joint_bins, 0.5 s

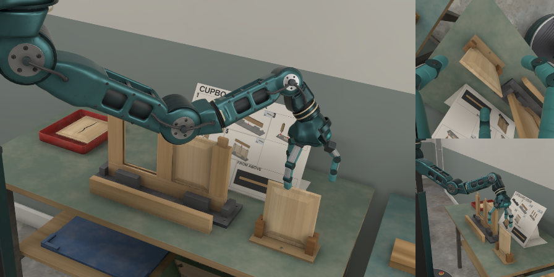R joints -31 55 59 -20 -77 -151, 631 285 254, 2 1 -100, -100 0 -2, 120, tips 0 -68 153, 59 34 153, -59 34 153. Torso joints 706. Base. Camera 566 -855 905, -14 88 -46, 98 19 7

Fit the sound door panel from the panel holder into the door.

129 120 123 153 147 92 207 128 128 128 128 128 128 128 128 128 128 128 128 128
